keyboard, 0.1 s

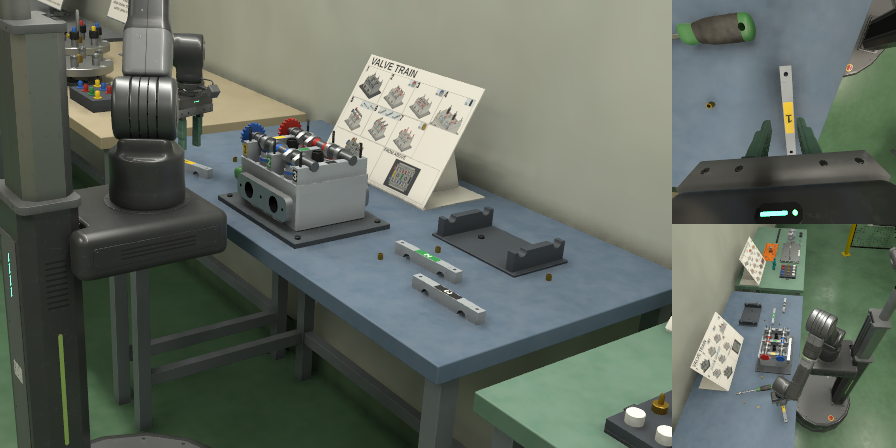R -320 625 2102, 0 100 0, -62 0 -79, 36. Base. Camera 695, 2 36 93, 100 -5 0

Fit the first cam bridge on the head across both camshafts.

> a4 f10 s1
